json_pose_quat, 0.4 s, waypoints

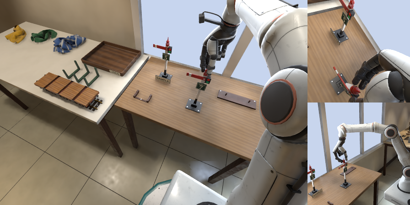R 593 258 287, -37 -23 -90, 78 45 -43, 29, tips 21 41 176, 34 92 177, 9 91 178, -14 57 94, -30 55 85. Base. Camera 6 196 738, 51 31 -80, 52 -85 0
{"arm": {"position": [0.593, 0.258, 0.287], "rotation": [0.107, -0.487, -0.844, 0.195], "gripper": 0.029, "thumb": [0.021, 0.041, 0.176], "index": [0.034, 0.092, 0.177], "middle": [0.009, 0.091, 0.178], "ring": [-0.014, 0.057, 0.094], "little": [-0.030, 0.055, 0.085]}, "base": [0.000, 0.000, 0.000]}

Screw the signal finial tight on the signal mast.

{"arm": {"position": [0.592, 0.260, 0.287], "rotation": [0.034, -0.147, -0.965, 0.215], "thumb": [0.021, 0.040, 0.176], "little": [-0.030, 0.055, 0.084]}}
